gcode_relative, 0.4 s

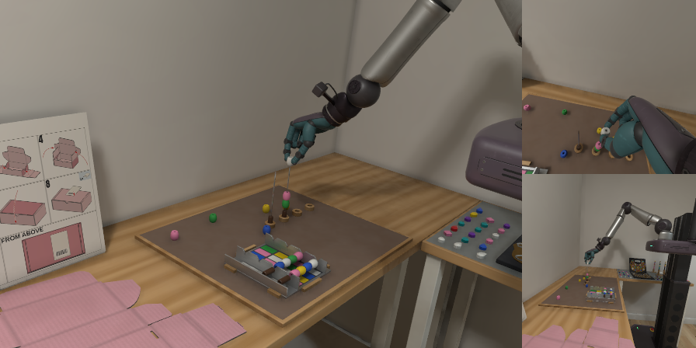R 616 12 180, 7 37 -93, 98 -17 0, 4, tips 16 32 124, 16 59 125, 6 45 63, -10 43 56, -22 42 51. Base. Camera -160 971 593, 63 -69 -35, -71 -69 9

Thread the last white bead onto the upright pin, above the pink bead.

G91 G1 X-0.1 Y0.8 Z-8.9 A0.0 B0.0 C0.0 S0.0
